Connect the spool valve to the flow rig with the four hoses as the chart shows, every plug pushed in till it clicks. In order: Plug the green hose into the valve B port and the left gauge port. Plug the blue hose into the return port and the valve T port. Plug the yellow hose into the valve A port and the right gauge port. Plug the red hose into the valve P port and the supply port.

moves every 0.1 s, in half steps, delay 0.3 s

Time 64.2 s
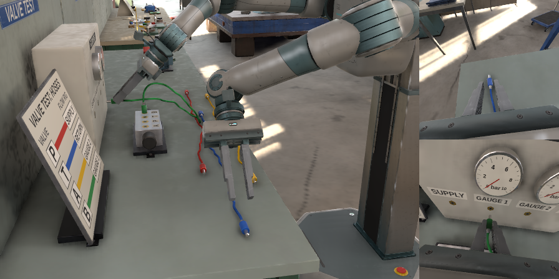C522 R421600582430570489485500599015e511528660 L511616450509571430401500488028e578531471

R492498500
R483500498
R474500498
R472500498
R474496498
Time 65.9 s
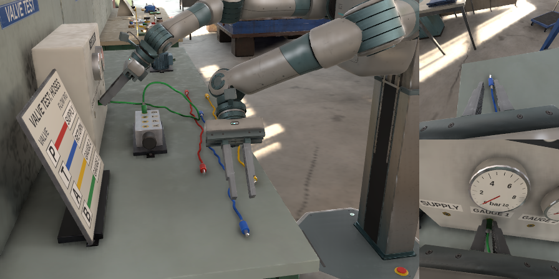C522 R411601580430571490485499599015e513536649 L512616451509571430401500488028e578531471

R511496505497500500500
hold
R511496503
hold
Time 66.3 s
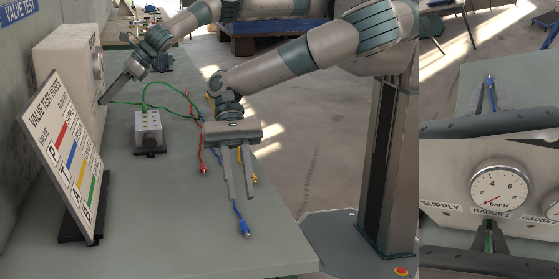C522 R411601580430570490485499599015e512535651 L511617450509571430401500488028e577531471

hold
hold
R506496503500500500513
R503498503
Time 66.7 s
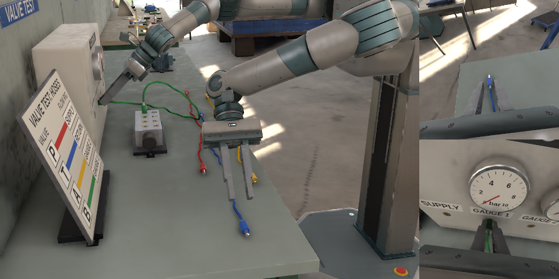C522 R411601580430570489485500599015e512534652 L511617450509571430401500488028e578531471

hold
R502496504
R510490504
R523476505
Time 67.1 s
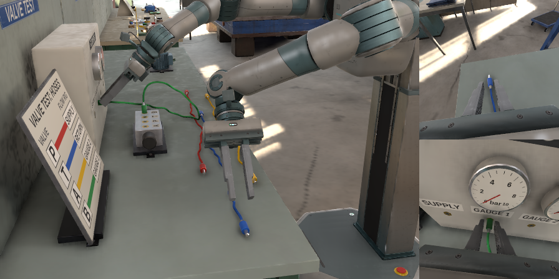C522 R411600580429570489485500599028e512534652 L512616451509571430401500488028e578531471

R539460512500504500500
R554446515500508500500
R569440524500518500500
R574438532500530500500
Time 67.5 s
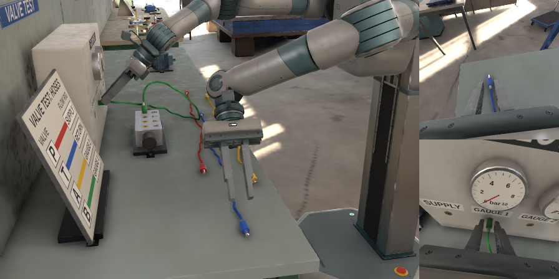C522 R414598581429570490485500599028e512531655 L511617451509571430401500488028e578531471

R577444537500540500500
R578454543500546500500
R579468547501550499500
R581482551501552499500
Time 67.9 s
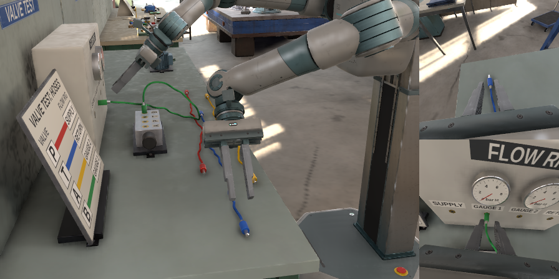C522 R424589585428570499498500600028e512521659 L511616451509571430401500488028e578531471

R584500554501552499500
R586514554499552499500e508492474
R588524555499552499500
R589528557500554500500
